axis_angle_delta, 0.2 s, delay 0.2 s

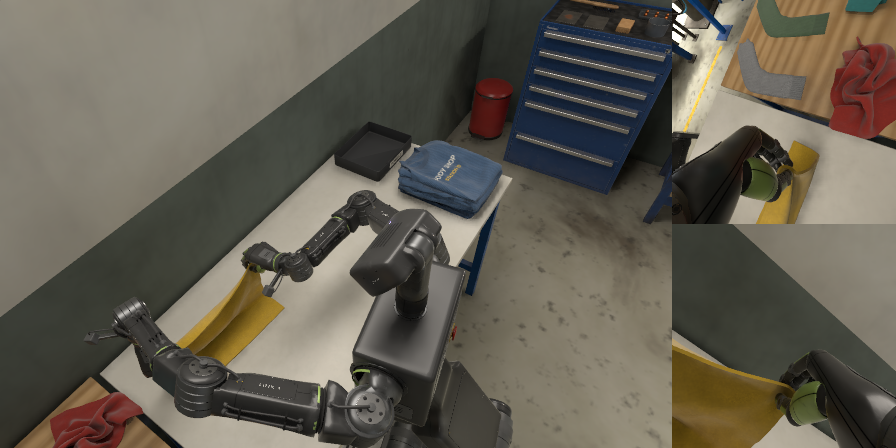R 557 -144 189, 51 -10 -85, 84 -16 52, 0, tips 15 43 122, 21 57 124, 4 56 124, -13 53 122, -28 55 109. L 630 217 190, 34 -35 -87, 61 -62 49, 0, tips 14 -43 122, 21 -57 125, 4 -56 124, -13 -53 121, -28 -55 109. Base. Camera -85 532 1294, 31 -61 -73, -92 -39 -6

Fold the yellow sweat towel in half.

right position: -1.1 0.2 -4.8; rotation: -0.05 -0.78 -0.62 2.7; thumb: 0.1 0.8 -0.3; index: 0.0 -0.6 -0.2; middle: 0.0 -0.2 -0.1; ring: 0.0 0.1 0.0; little: 0.0 0.1 0.0
left position: 0.1 0.1 -4.8; rotation: -0.57 -0.80 0.17 2.3; gripper: 0.0; thumb: 0.3 -1.0 -0.4; index: -0.1 0.7 -0.3; middle: 0.0 0.3 -0.1; ring: 0.0 0.0 0.0; little: 0.0 0.0 0.0
base: 0.0 0.0 0.0
